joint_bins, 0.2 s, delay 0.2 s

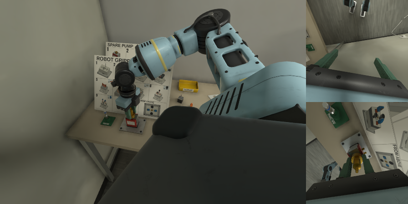R joints -36 122 42 111 98 -65 -142, 454 -345 90, 0 0 -100, 13 -99 0, 31. L joints 169 17 -129 106 140 -67 59, 424 85 295, 0 0 -100, 0 100 0, 110. Torso joints 433. Base. Head -56 42. Camera 146 -69 529, 41 -61 -67, -83 -56 0

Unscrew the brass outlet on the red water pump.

130 129 126 128 129 129 164 103 128 128 128 128 128 128 128 255 128 128 128 128 128 128
